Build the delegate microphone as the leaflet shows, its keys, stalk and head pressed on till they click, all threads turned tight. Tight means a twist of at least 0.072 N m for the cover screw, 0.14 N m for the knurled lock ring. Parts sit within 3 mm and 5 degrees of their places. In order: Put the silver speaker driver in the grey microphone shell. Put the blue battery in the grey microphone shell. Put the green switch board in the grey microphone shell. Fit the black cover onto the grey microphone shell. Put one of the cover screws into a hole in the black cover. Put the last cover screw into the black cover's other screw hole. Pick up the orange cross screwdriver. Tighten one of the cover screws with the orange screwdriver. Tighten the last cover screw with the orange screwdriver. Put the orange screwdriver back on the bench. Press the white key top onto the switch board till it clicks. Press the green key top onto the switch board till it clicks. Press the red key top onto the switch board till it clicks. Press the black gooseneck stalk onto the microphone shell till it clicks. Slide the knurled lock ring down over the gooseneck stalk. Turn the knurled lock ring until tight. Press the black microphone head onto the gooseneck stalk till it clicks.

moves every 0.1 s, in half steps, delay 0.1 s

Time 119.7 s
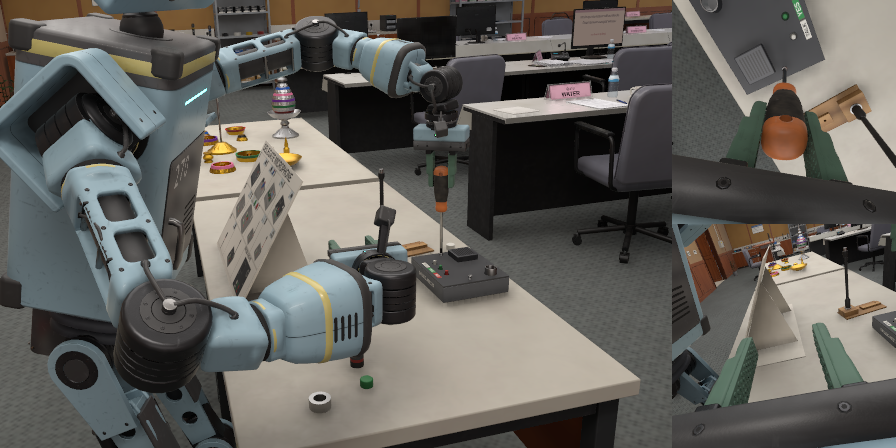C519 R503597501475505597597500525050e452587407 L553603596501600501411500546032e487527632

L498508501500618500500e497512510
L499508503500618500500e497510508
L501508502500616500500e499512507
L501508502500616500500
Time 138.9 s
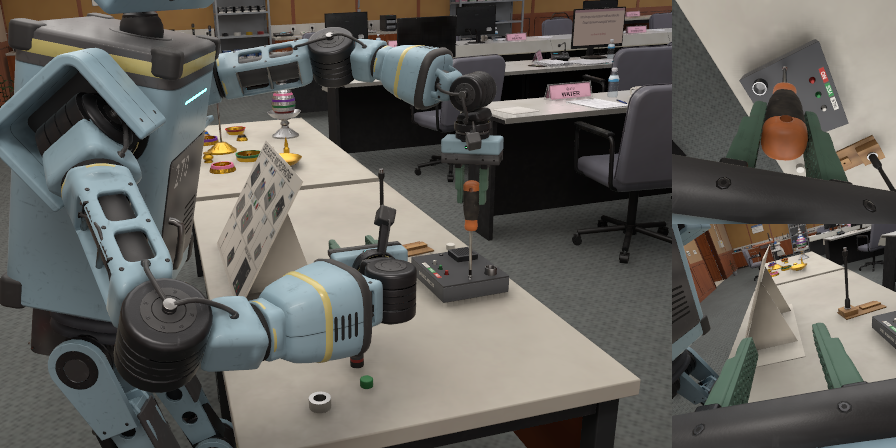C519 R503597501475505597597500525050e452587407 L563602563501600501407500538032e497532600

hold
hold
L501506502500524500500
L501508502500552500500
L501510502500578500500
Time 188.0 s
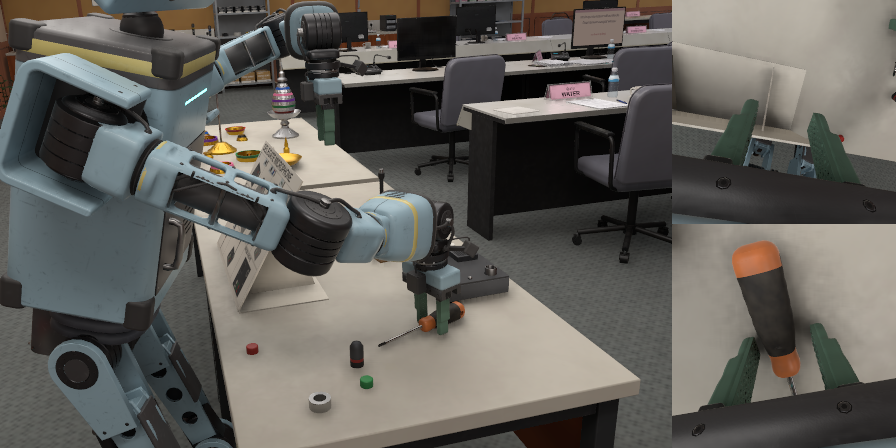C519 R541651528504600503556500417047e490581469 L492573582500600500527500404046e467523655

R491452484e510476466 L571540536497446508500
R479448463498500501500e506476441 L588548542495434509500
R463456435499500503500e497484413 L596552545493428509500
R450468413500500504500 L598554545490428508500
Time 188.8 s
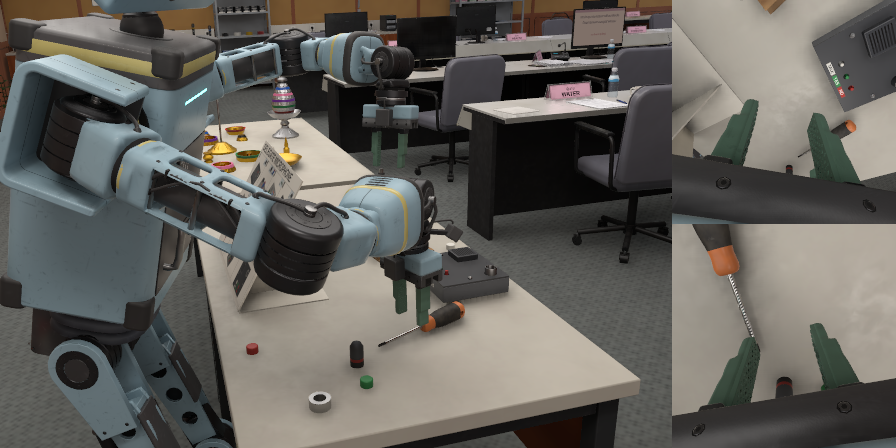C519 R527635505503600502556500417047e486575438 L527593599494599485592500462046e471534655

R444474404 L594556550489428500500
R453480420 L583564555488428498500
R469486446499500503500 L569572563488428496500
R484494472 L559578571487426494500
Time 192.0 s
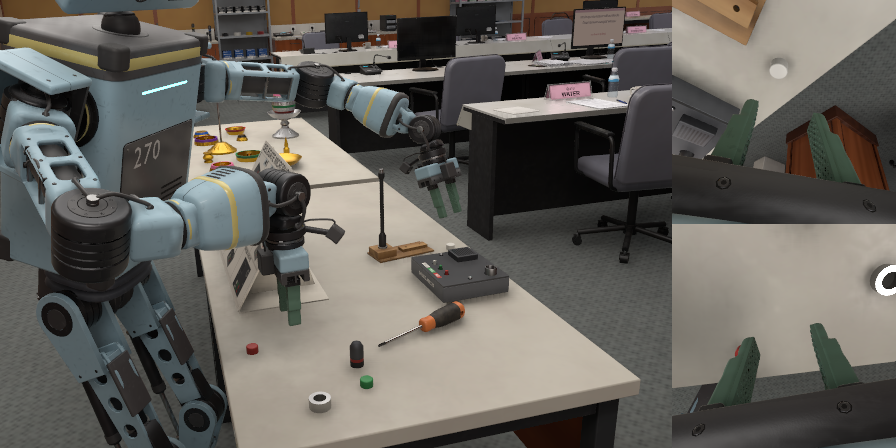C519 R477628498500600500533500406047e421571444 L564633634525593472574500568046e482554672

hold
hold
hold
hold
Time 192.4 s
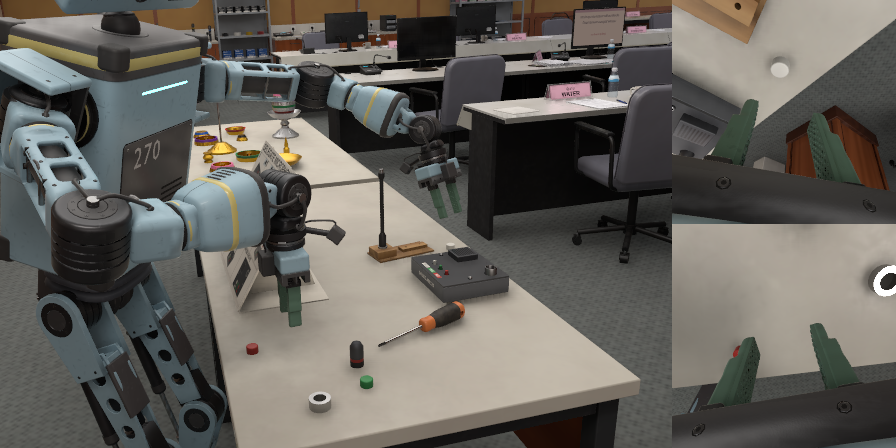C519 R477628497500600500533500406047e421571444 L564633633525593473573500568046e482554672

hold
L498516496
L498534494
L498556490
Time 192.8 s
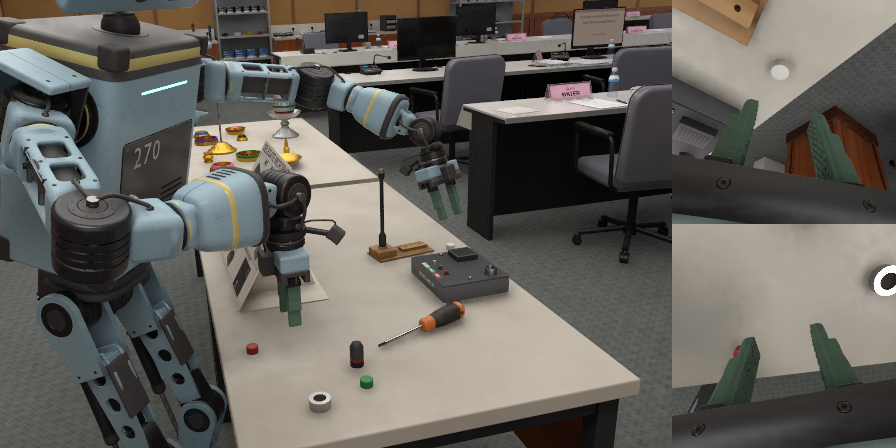C519 R477628497500600500533500406047e421571444 L564635633525593473573500568046e482555672

L499568487
L499566487500498500500
L501552491
L502532495
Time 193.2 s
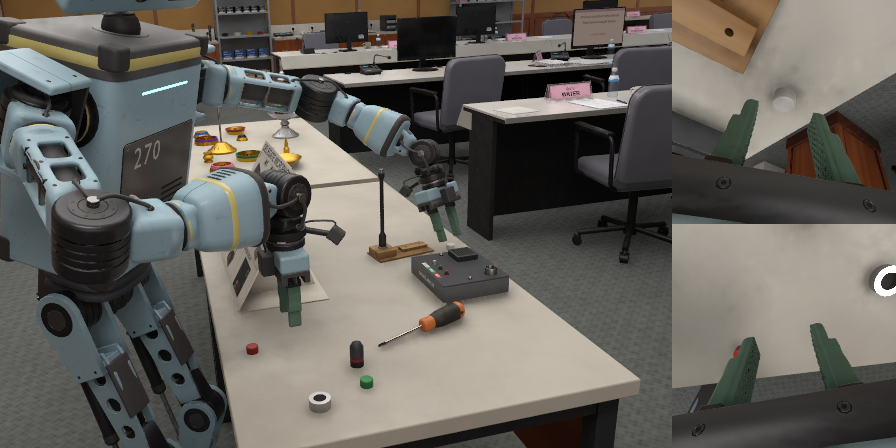C519 R477628497500600500533500406047e421571444 L564648630525593473573500568046e483563667

L501520497
L502508499
hold
hold
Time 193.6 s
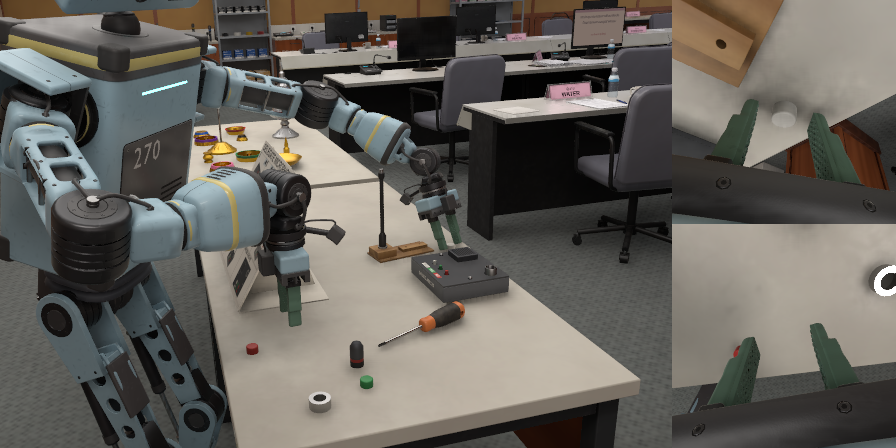C519 R477628497500600500533500406047e421571444 L564652630526593473573500568046e484566664

hold
L500500500500500500460
L500500500500500500460
L500500500500500500460
L500500500500500500470
hold
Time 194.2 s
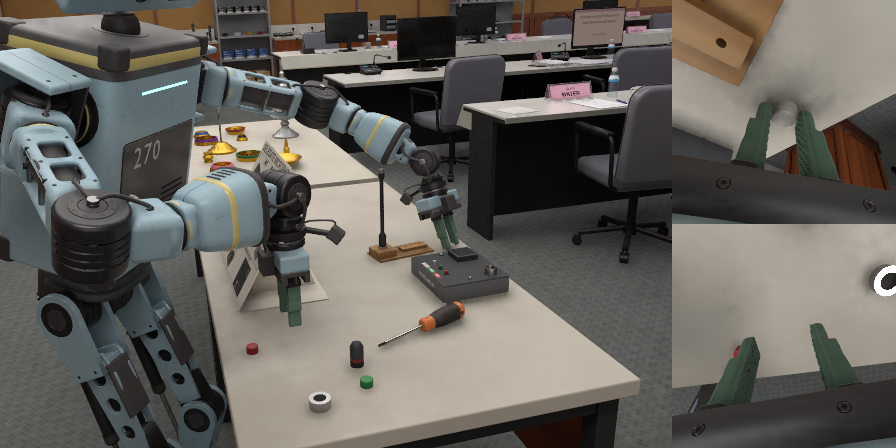C519 R477628497500600500533500406047e421571444 L564652630526593473573500568021e484566664

hold
L499494498
L499484498500498500500
L497470488500488500500
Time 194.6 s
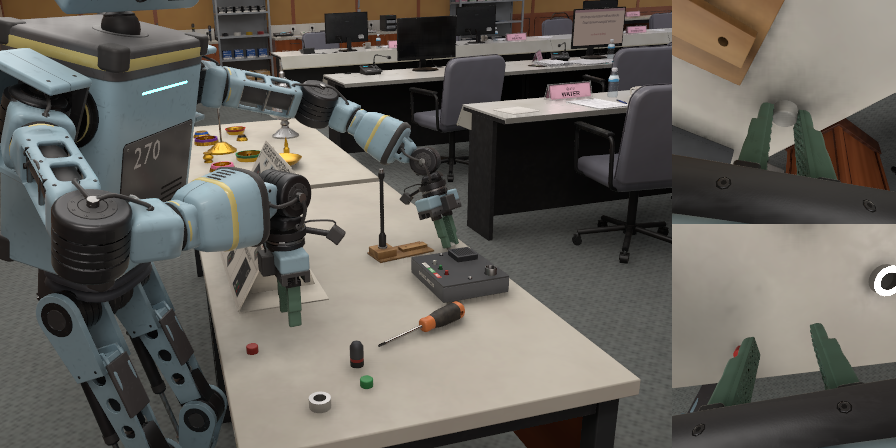C519 R477628497500600500533500406047e421571444 L564651630526593473573500569020e484566664

L493460473500470500500e507446512
L488456460500458500500
L486462454500452500500
L485470452498450501500
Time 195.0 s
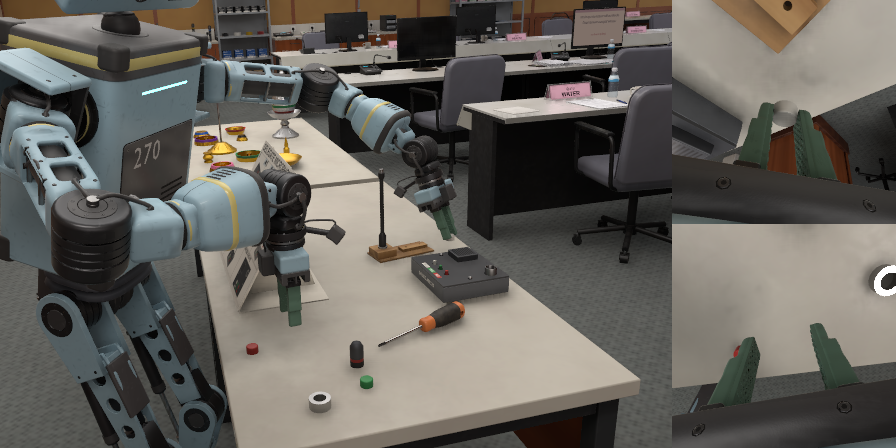C519 R477628497500600500533500406047e421571444 L562643623532593480555499583020e485556666

L485472452499448503500e513468478
L484470450499444503500e510486477
L481468443500438500500e509504475
L479468437500434500500e512516465
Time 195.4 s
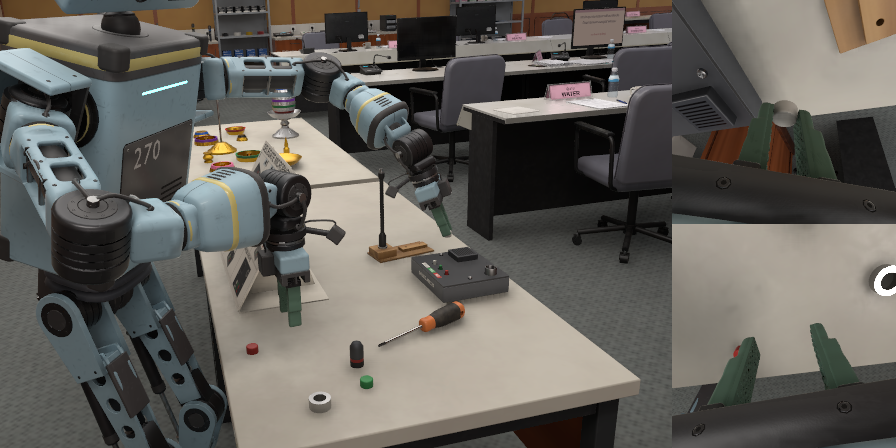C519 R477628497500600500533500406047e421571444 L559636613536593493519500598020e487549662

L473472429498424501500e517514441
L470472421498418501500
L468472416500416500500
L467484418501420502500
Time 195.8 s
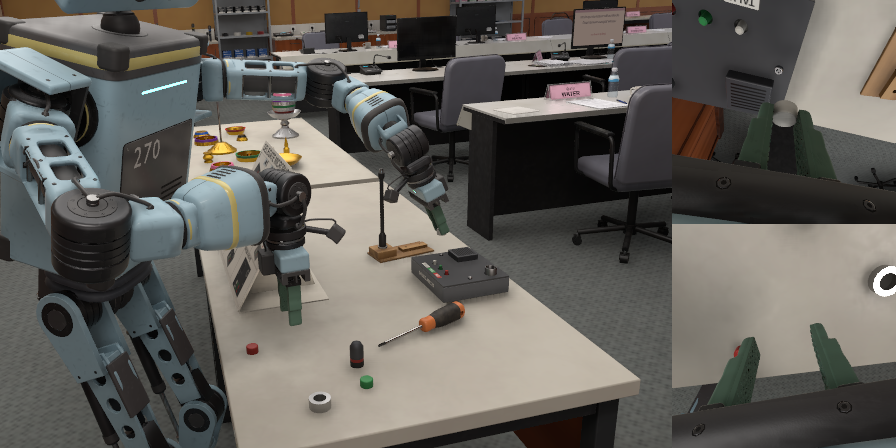C519 R477628497500600500533500406047e421570444 L553630597535593514464500593020e491551651

L473492433500434500500
L479504454500454500500
L489512479500476500500
L498512494
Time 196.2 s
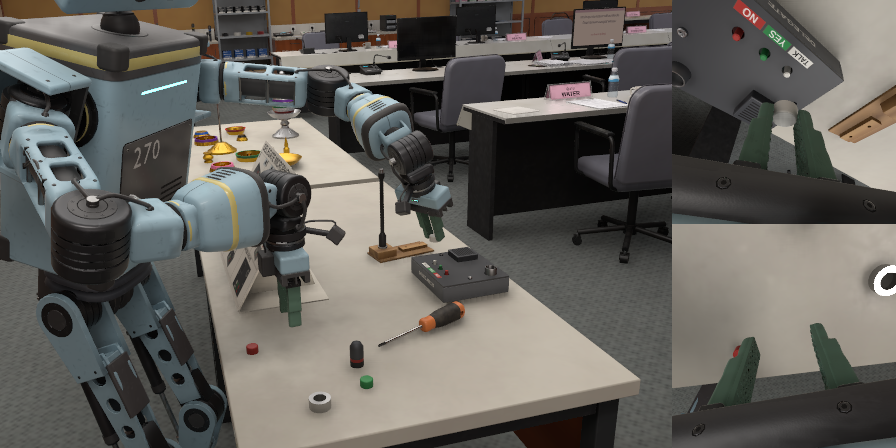C519 R477628497500600500533500406047e421571444 L548629584526593527428499570020e493553631

hold
L500502500
hold
hold
L502510499
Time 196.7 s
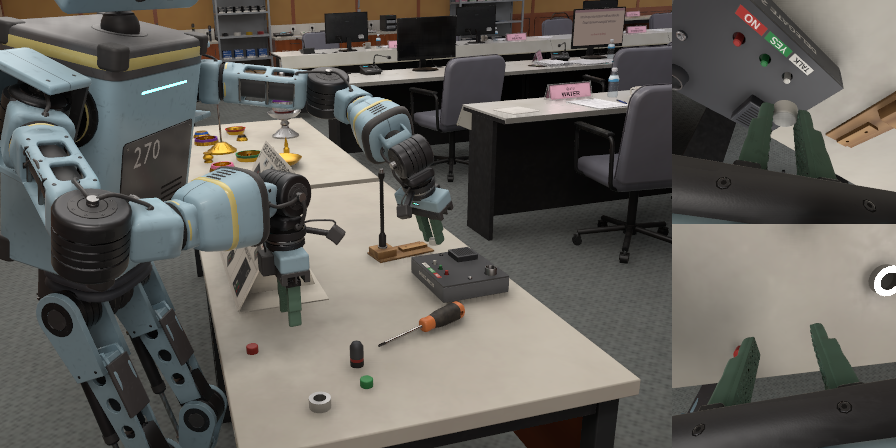C519 R477628497500600500533500406047e421571444 L548630584525593528427499569020e492554629

L502524499
L502538499499498498500
L502544499
L500540500
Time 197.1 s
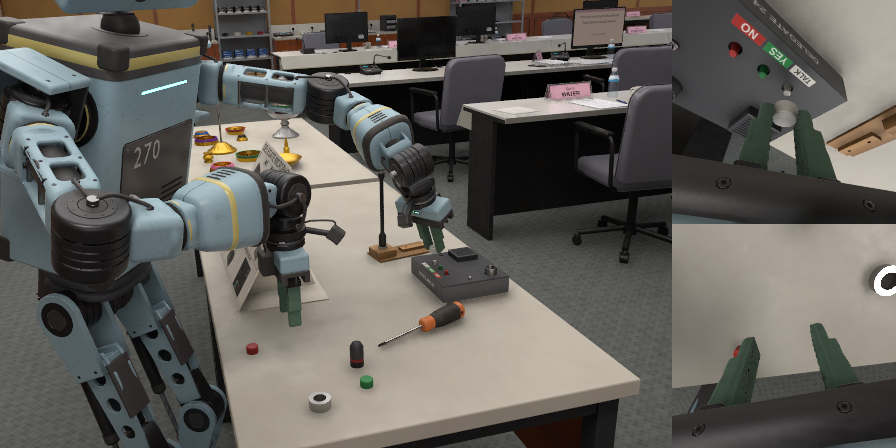C519 R477628497500600500533500406047e421571444 L548636584526593528427500568020e492557628

L500530500
L500516500
L500514500
L502516499
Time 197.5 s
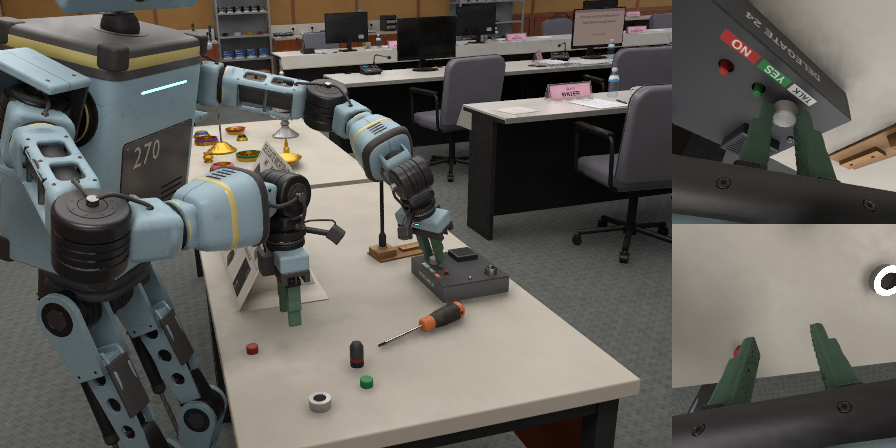C519 R477628497500600500533500406047e421570444 L548641584526593528427500568020e491561626

L500526500
L500530500
L500534500
hold
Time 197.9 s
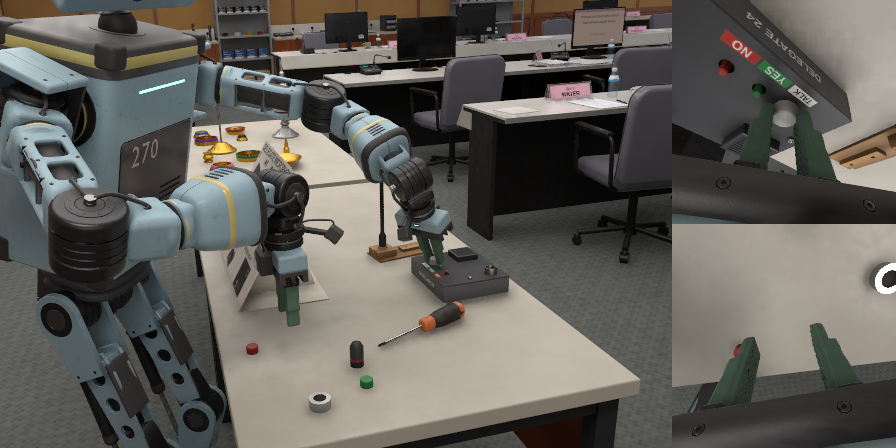C519 R476628497500600500533500406047e421570444 L548641584527592528426501568020e491561625

L500534500497502503500
hold
hold
L500520500
L500506500
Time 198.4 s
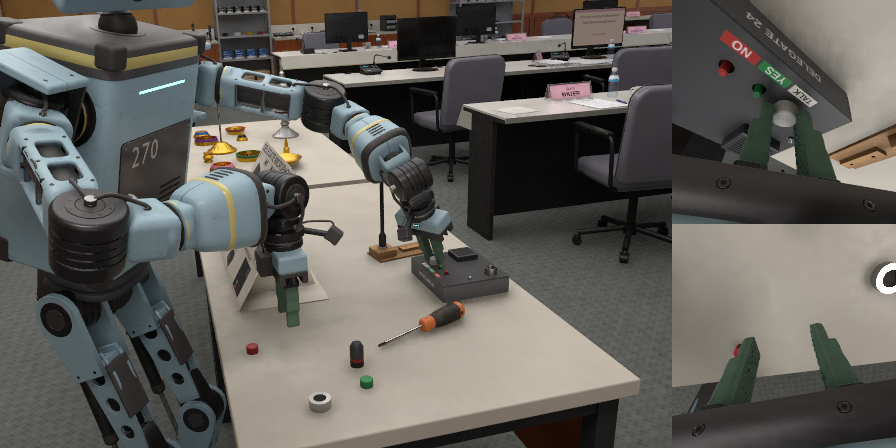C519 R476629497500600500533500406047e421571444 L548641584527592528427500568020e491561625

L500498500
L500494500
L500492500
hold
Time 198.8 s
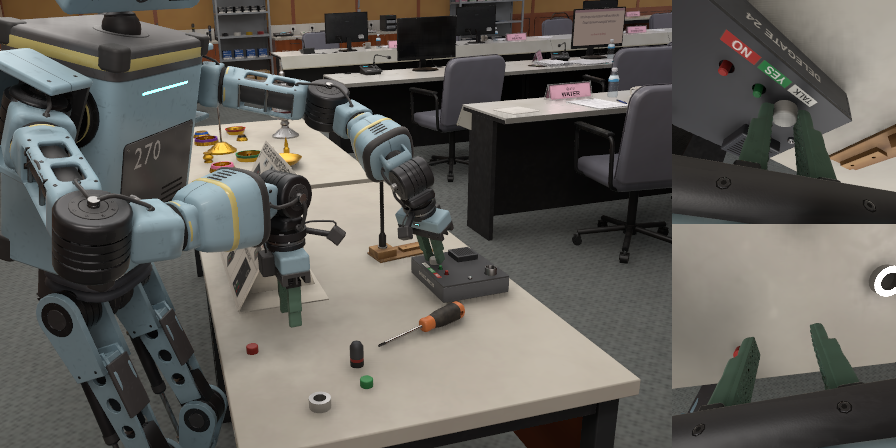C519 R477628497500600500533500406047e421571444 L548641584526593527427500568020e491561627

hold
hold
L500496500500500500514
hold
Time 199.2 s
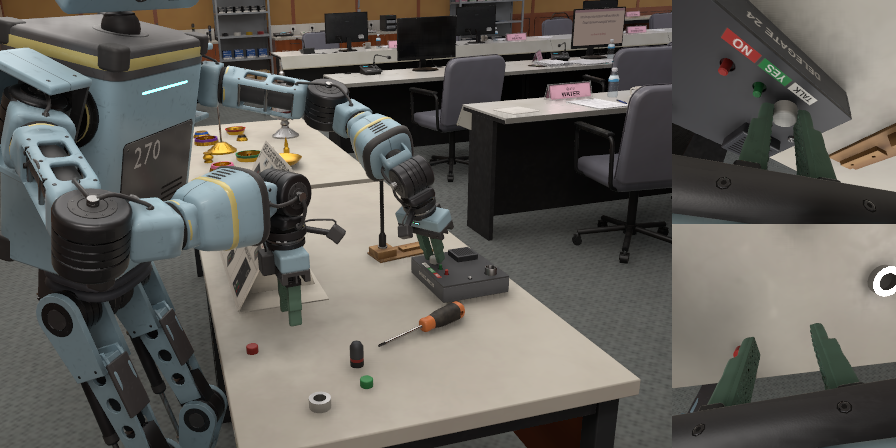C519 R477628497500600500533500406047e421570444 L548641584526593527427500568020e491560627

hold
hold
R504504498 L498502501
R520508490500502500500 L500486500
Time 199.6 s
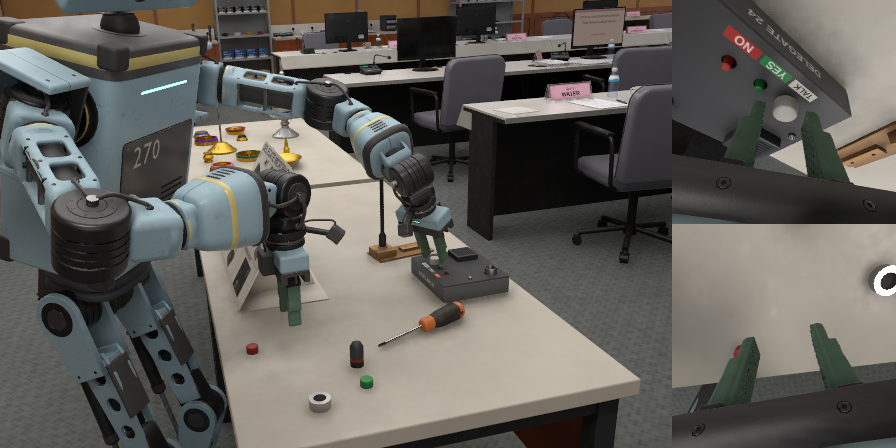C519 R477628497500600500533500406047e421570444 L548640584526593527427500568034e491560627

R539516478500504500500 L500470500
R569528463500508500500 L498466501
R593536452500510500500 L498470501
R603540445500510500500 L500484500
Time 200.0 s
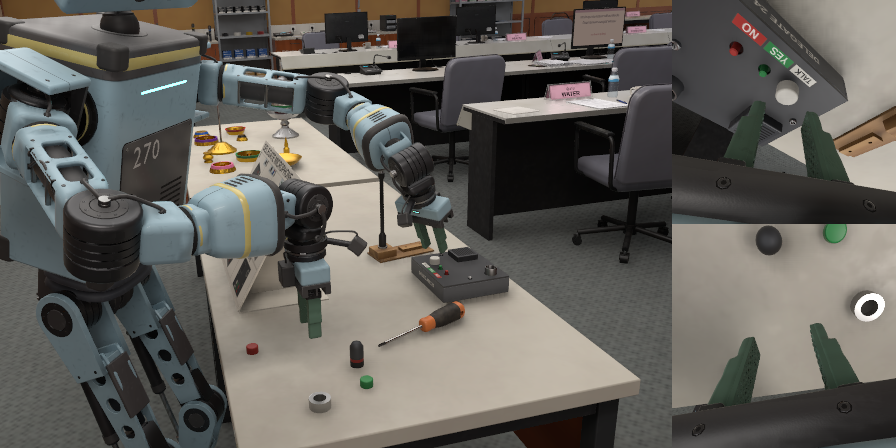C519 R488633491500600500529500404047e424571446 L548634584526593527427501568034e492557629

R599536447499510498500
R574528459497508499500
R548516474 L500500500
R523508488499502498500
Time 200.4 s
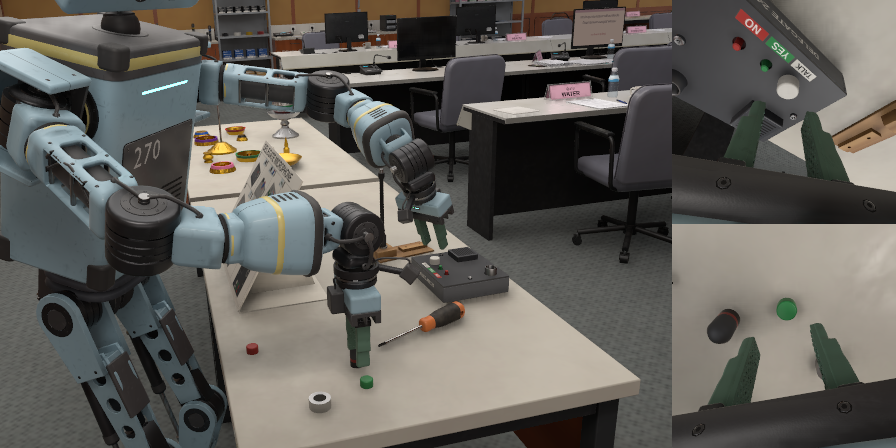C519 R506639482499600500523500403047e434573455 L548632584526593527427500568034e492556629

hold
hold
hold
R501518502
R502536504
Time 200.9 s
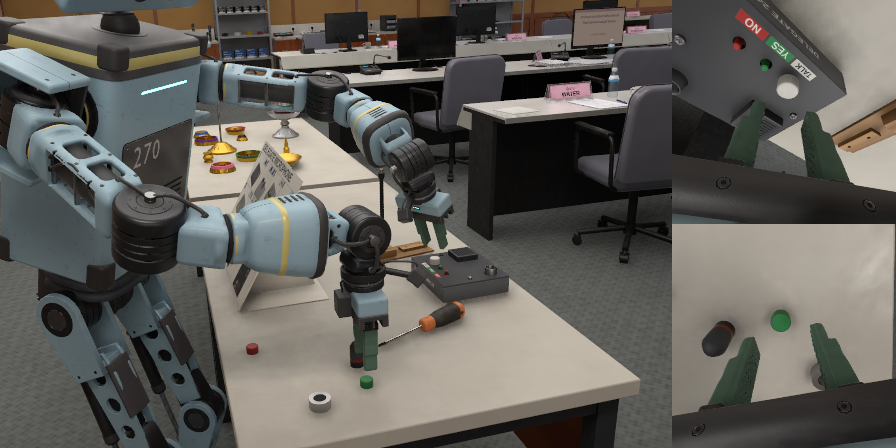C519 R508640481500600500523500403047e435574457 L548632584526593527427500568034e492556629

R500550504e505516513
R502550504
R499540503
R498522501
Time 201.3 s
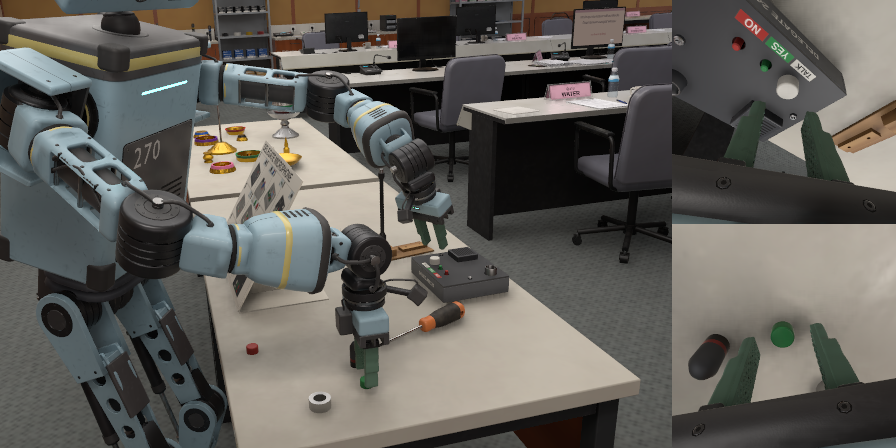C519 R508649482500600500523500403047e436577460 L548632584526593527427500568034e492556629

R499510498
R500504500
hold
hold
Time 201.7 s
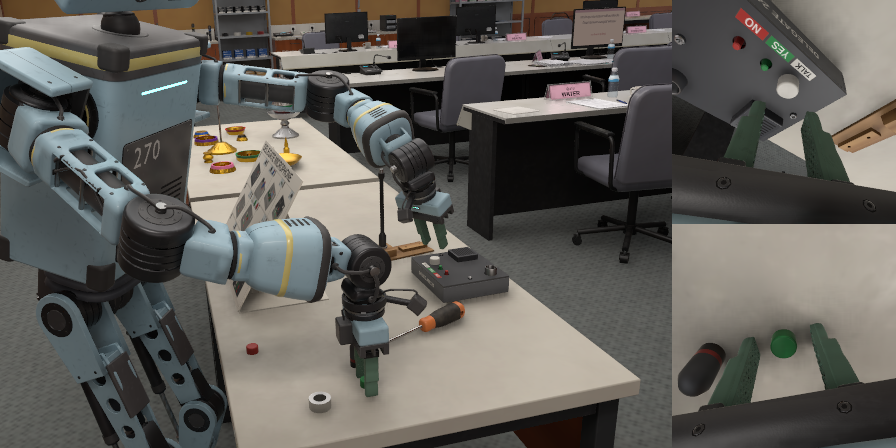C519 R508652482500600500523500403047e436578461 L548632584526593527427500568034e492556629

R500500500500500500460
R500500500500500500460
R500500500500500500460
hold
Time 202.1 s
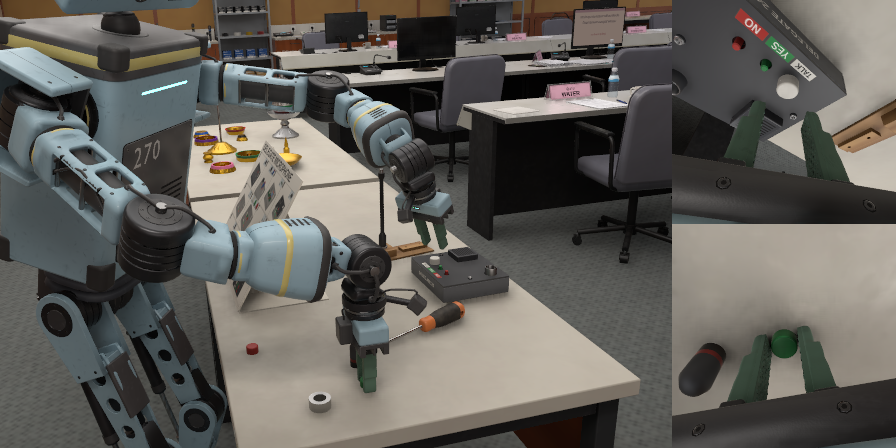C519 R508652482500600500523500403021e436578461 L548632584526593527427500568034e492556629

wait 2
R500494500 L496492506500496500500
R500482500 L491476515498490501500
R503458507500492500500 L483452528495480504500e504466537
R506430521500478500500 L473430545492468507500e502454558
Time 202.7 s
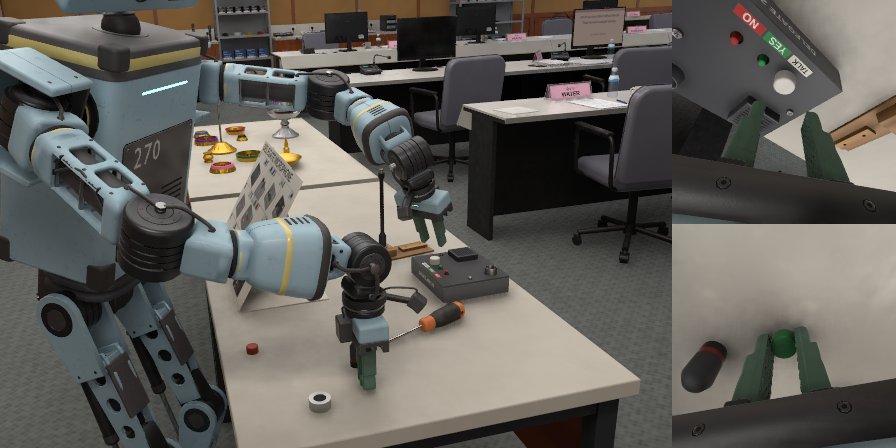C519 R508651482500600500523500403021e436578461 L547630585525593527425501566034e493555631

R514418544500466500500 L468414554488462507500
R521424569500454500500 L466406559488458507500
R526442591498448501500 L464404560488456507500
R530456600498450501500 L463404558488456507500
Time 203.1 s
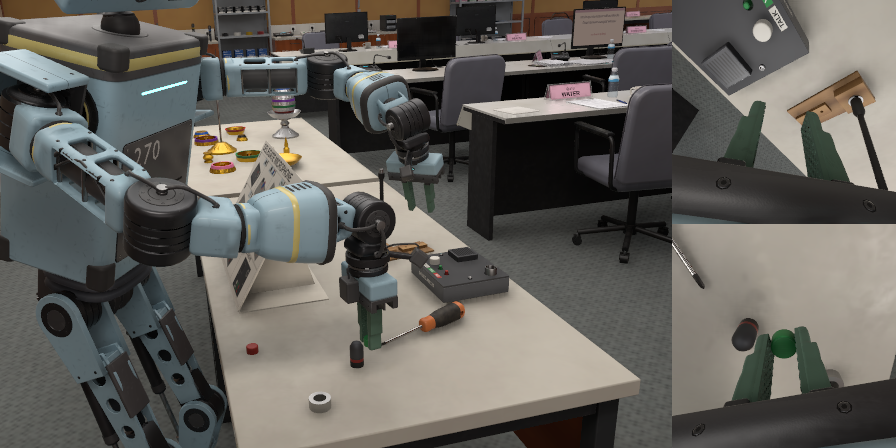C519 R511635491501600500545500411021e440571461 L541613596514596525410501544034e492545646

R526468586500458500500e541478554 L463404558485458506500
R517476558500472500500e528480536 L464404560484458504500
R509484527500486500500 L462412565486456503500
R501494508 L458430571488456503500
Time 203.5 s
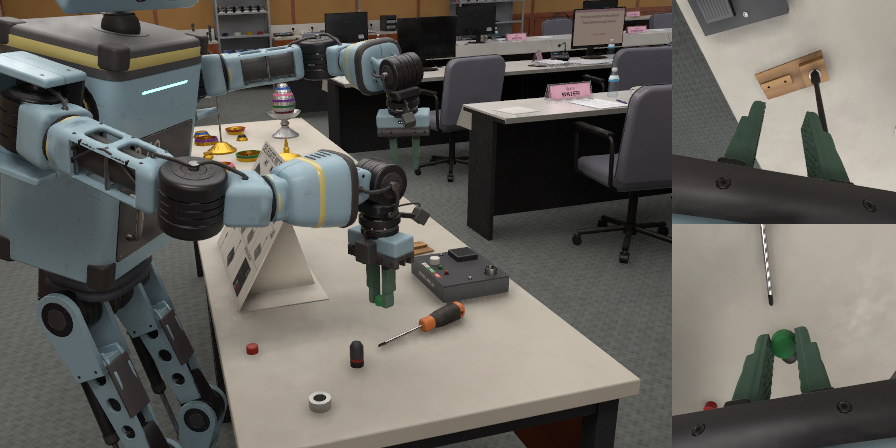C519 R516627508500600499570499429021e448567472 L534592609504598517401502514034e487536662

R501498502 L455444581487458501500
L451456591485458500500
L450466594487458499500
L451470591488460498500
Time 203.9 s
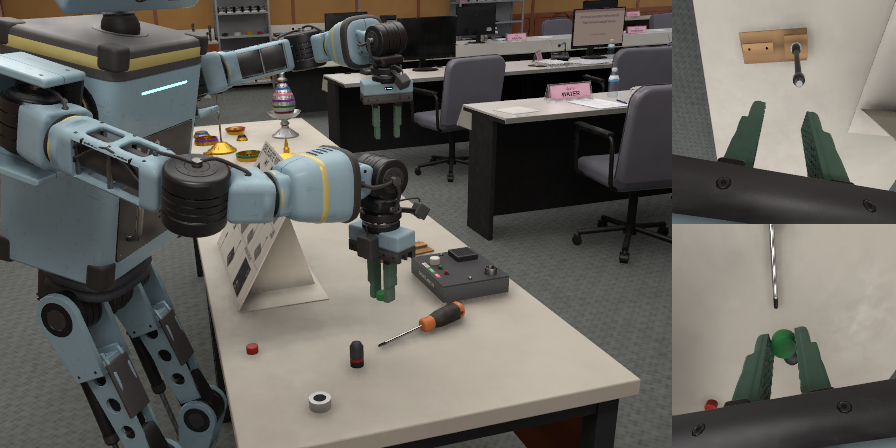C519 R516626509500600499571500430021e449566472 L524579625500600508402501482034e476534681

L459476575491468499500
L475482549493478499500
L486492525496488500500
hold
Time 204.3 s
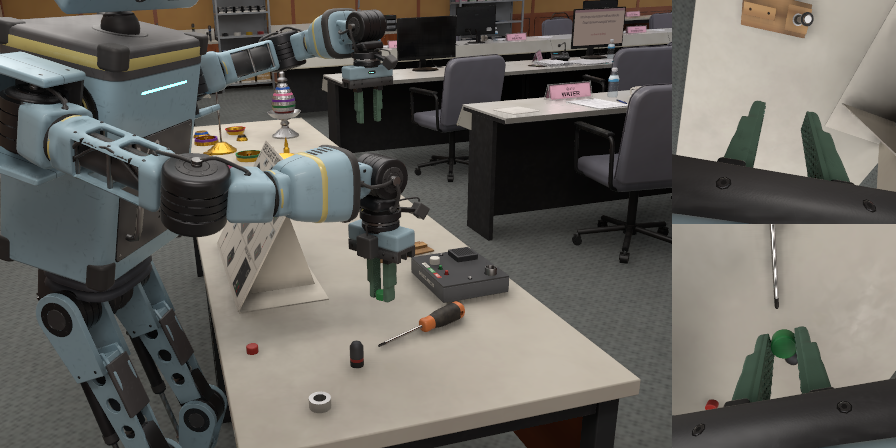C519 R516626509500600499571499430021e449566473 L515574641501600500409501459034e463535695

L501500502
hold
hold
B501500503
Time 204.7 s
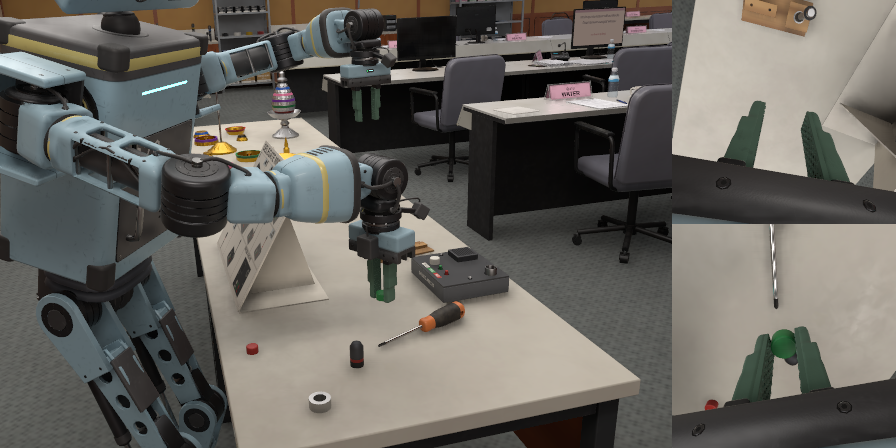C519 R516626509500600499571499430021e449567472 L515573643500600500410500457034e462536697

B504499513
B507497528
B511496542
B514495554
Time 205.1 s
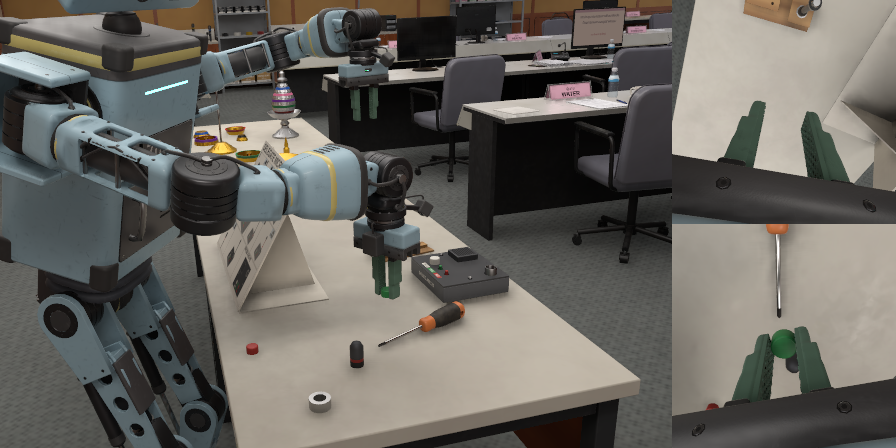C519 R520626514500600499574499433021e454566474 L513573647500600500411500454034e458535698

B517495563
B518495570
B519494573
B519494574
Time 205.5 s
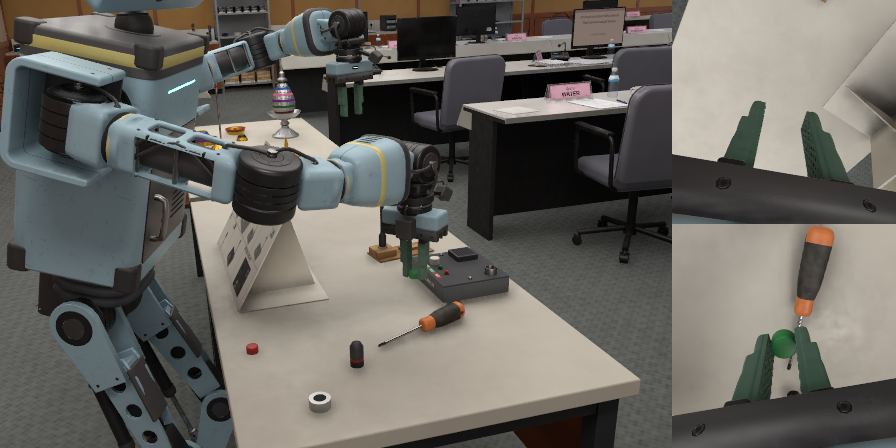C519 R535626535500600499585500447021e477566484 L504573664501600500421500439034e440535706

B519494570
B517495564
B515496556
B512497545
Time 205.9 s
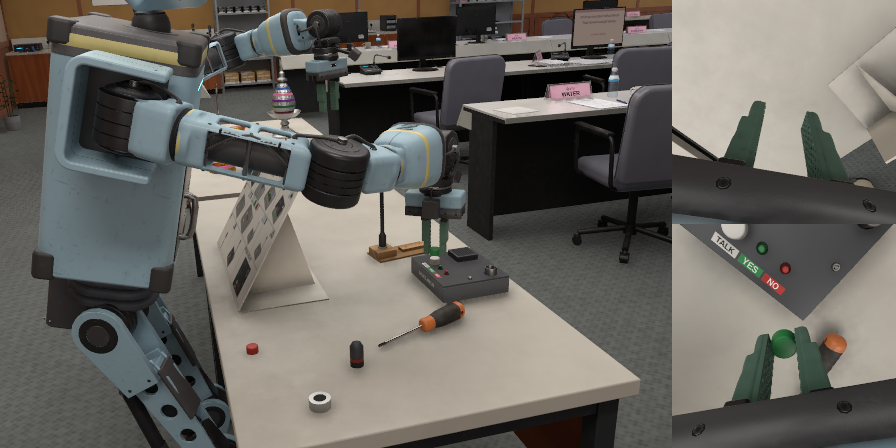C519 R547626562500600499594500466021e501566501 L489573683501600500436500423034e419536709

B508497532
B504498517
hold
hold
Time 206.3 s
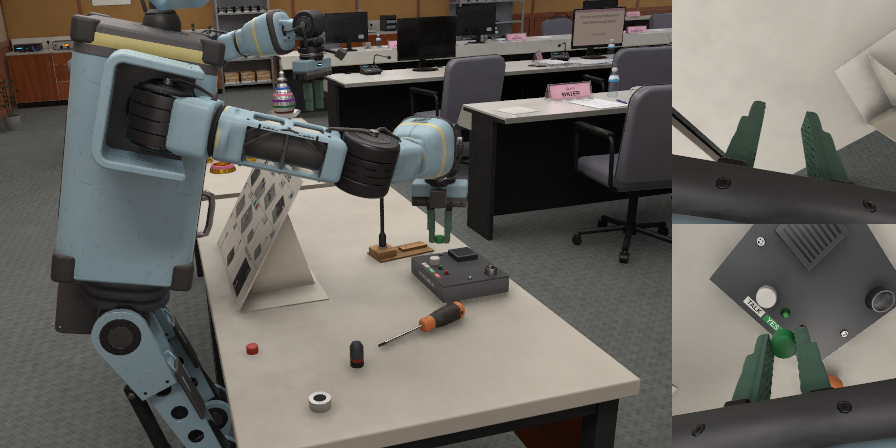C519 R550626577500600499597500476021e511566511 L481574691500600500444500417034e408536710

hold
hold
hold
hold
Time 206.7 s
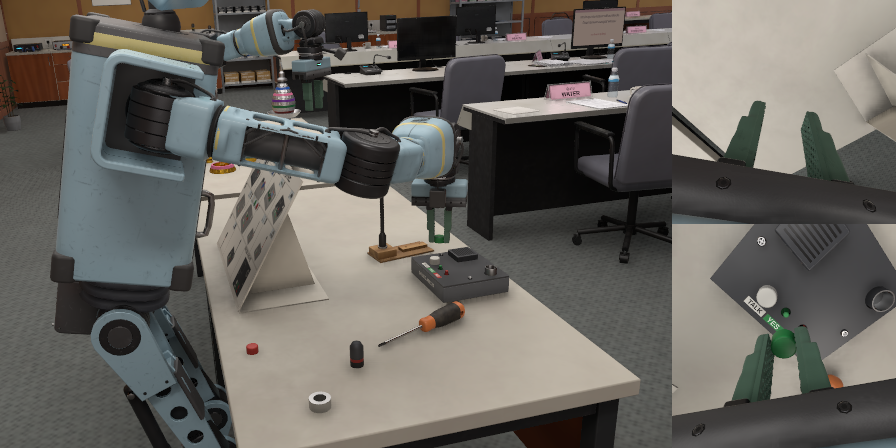C519 R550626576500600500597499476021e511566510 L481574690500600500444500417034e408536710

R503506501500498500500
R505514502
R503518503500498500500
R503516503
R503510501
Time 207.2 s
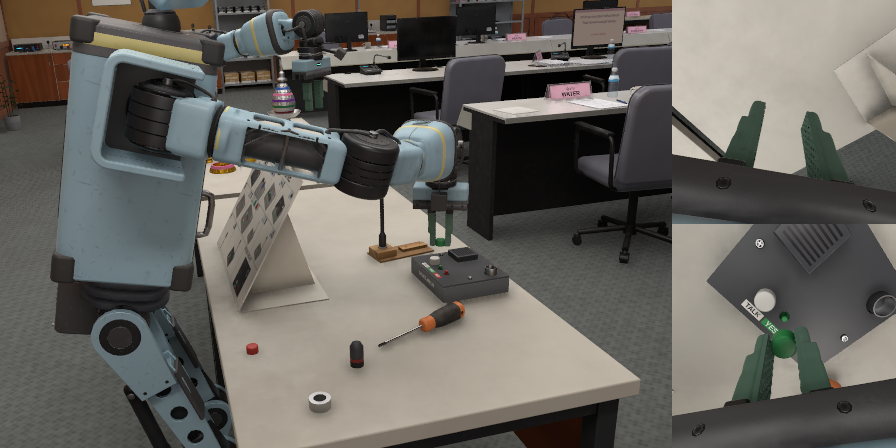C519 R551629577500600500597500477021e510567512 L481574690500600500444500417034e408536710

hold
hold
hold
R499510498501500502500
R499522498
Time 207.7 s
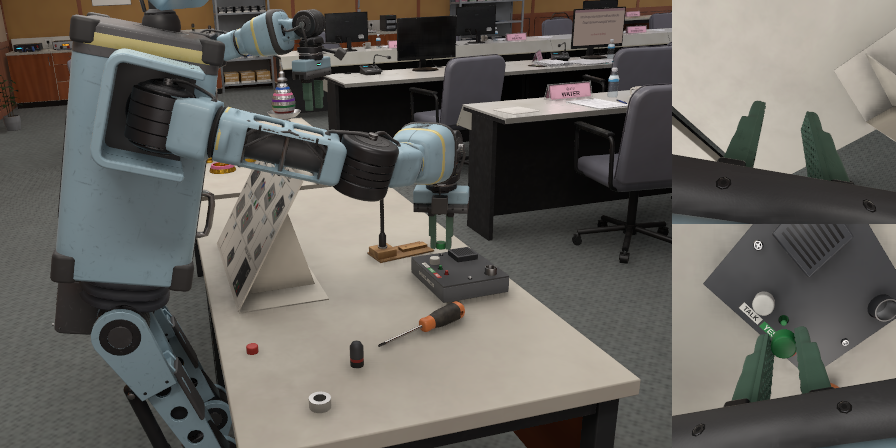C519 R551630577500600500597500477021e510568512 L481573690500600500444500417034e408535710

R497536499
R497544499
R497540499
R500528500
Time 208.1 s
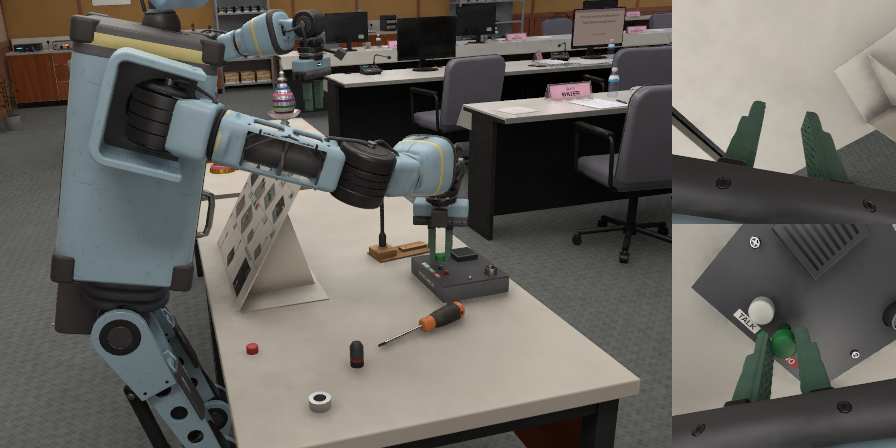C519 R550638577499600500597501477021e509571513 L481574690500600500444500417034e408536710

R500516500
R500510500
R500520500
R500528500501500502500
